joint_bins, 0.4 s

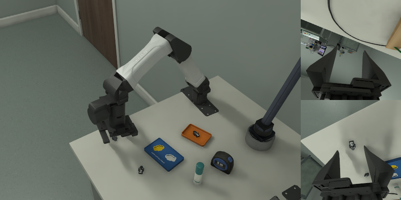R joints 9 32 83 61 91 -75, 475 -276 833, 7 0 -100, -99 10 -7, 72. L joints -16 -50 147 33 72 1, 287 310 919, 79 -9 -61, -5 98 -21, 75. Camera 726 465 1685, -36 -65 -67, -88 48 0

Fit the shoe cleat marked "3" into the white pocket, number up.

128 128 130 123 127 126 244 128 128 128 128 128 128 255
